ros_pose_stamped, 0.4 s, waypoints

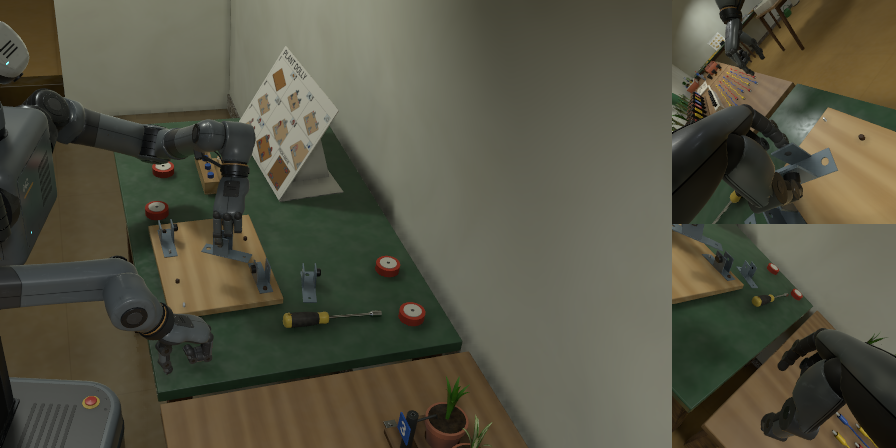R 491 -371 943, 1 0 -100, 87 49 0, 37, tips 17 9 123, 27 83 125, 6 44 75, -13 40 66. L 524 19 943, 4 -2 -100, 4 100 -2, 21, tips 16 -19 123, 25 -68 124, 6 -45 63, -14 -43 56. Base. Camera 644 -1416 2022, 7 81 -58, 100 -2 9
right_pose: {position: {x: 0.4913, y: -0.3710, z: 0.9432}, orientation: {x: 0.503, y: 0.864, z: 0.000, w: 0.003}}
right_gripper: {position: 0.0374}
right_thumb: {thumb_x: 0.0171, thumb_y: 0.0095, thumb_z: 0.1234}
right_index: {index_x: 0.0268, index_y: 0.0830, index_z: 0.1251}
right_middle: {middle_x: 0.0056, middle_y: 0.0437, middle_z: 0.0747}
right_ring: {ring_x: -0.0131, ring_y: 0.0401, ring_z: 0.0663}
left_pose: {position: {x: 0.5244, y: 0.0189, z: 0.9432}, orientation: {x: 0.021, y: 1.000, z: -0.008, w: 0.019}}
left_gripper: {position: 0.0213}
left_thumb: {thumb_x: 0.0163, thumb_y: -0.0189, thumb_z: 0.1234}
left_index: {index_x: 0.0255, index_y: -0.0682, index_z: 0.1243}
left_middle: {middle_x: 0.0056, middle_y: -0.0453, middle_z: 0.0632}
left_ring: {ring_x: -0.0136, ring_y: -0.0429, ring_z: 0.0563}
base: {forward: 0.0000, left: 0.0000, turn_left: 0.000}

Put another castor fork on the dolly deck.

right_gripper: {position: 0.0377}
right_thumb: {thumb_x: 0.0170, thumb_y: 0.0096, thumb_z: 0.1234}
right_index: {index_x: 0.0265, index_y: 0.0828, index_z: 0.1250}
right_middle: {middle_x: 0.0056, middle_y: 0.0437, middle_z: 0.0748}
right_ring: {ring_x: -0.0133, ring_y: 0.0405, ring_z: 0.0660}
left_pose: {position: {x: 0.4403, y: -0.0304, z: 0.9303}, orientation: {x: 0.300, y: 0.954, z: -0.013, w: 0.015}}
left_gripper: {position: 0.0060}
left_thumb: {thumb_x: 0.0252, thumb_y: -0.0624, thumb_z: 0.1061}
left_index: {index_x: 0.0225, index_y: -0.0282, index_z: 0.1035}
left_middle: {middle_x: 0.0056, middle_y: -0.0450, middle_z: 0.0638}
left_ring: {ring_x: -0.0134, ring_y: -0.0430, ring_z: 0.0563}
